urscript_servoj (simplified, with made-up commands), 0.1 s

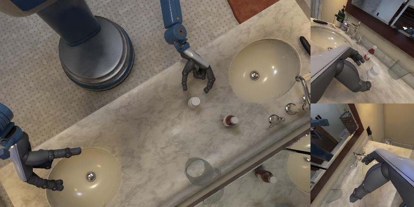R joints 50 47 -38 127 38 -98 142, 745 -223 435, 58 57 -58, 38 -82 -42, 136, tips 21 -14 176, 34 145 178, 9 147 178, -14 57 93, -30 56 85. L joints -8 40 -16 106 -21 -30 137, 724 373 80, 74 -53 -42, -58 -81 0, 82, tips 21 -15 177, 34 -118 178, 9 -118 178, -14 -57 94, -30 -56 85. Torso joints 543. Camera 780 104 1247, -8 5 -100, 52 85 0
right: servoj([0.8719, 0.8254, -0.6627, 2.2192, 0.6652, -1.7132, 2.4828])
right: rq_move(0)
right: set_thumb([0.021, -0.014, 0.176])
right: set_index([0.034, 0.145, 0.178])
right: set_middle([0.009, 0.147, 0.178])
right: set_ring([-0.014, 0.057, 0.093])
right: set_little([-0.030, 0.056, 0.085])
left: servoj([-0.1322, 0.7006, -0.2708, 1.8505, -0.3723, -0.5164, 2.3899])
left: rq_move(102)
left: set_thumb([0.021, -0.015, 0.177])
left: set_index([0.034, -0.118, 0.178])
left: set_middle([0.009, -0.118, 0.178])
left: set_ring([-0.014, -0.057, 0.094])
left: set_little([-0.030, -0.056, 0.085])
set_torso([0.543])

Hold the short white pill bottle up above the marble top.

right: rq_move(27)
right: set_thumb([0.021, -0.004, 0.177])
right: set_index([0.034, 0.135, 0.178])
right: set_middle([0.009, 0.137, 0.178])
left: servoj([-0.0724, 0.6410, -0.3003, 1.7796, -0.3927, -0.5027, 2.3661])
left: rq_move(110)
left: set_thumb([0.021, -0.016, 0.177])
left: set_index([0.034, -0.117, 0.178])
left: set_middle([0.009, -0.117, 0.178])
left: set_ring([-0.015, -0.057, 0.094])
left: set_little([-0.030, -0.055, 0.084])
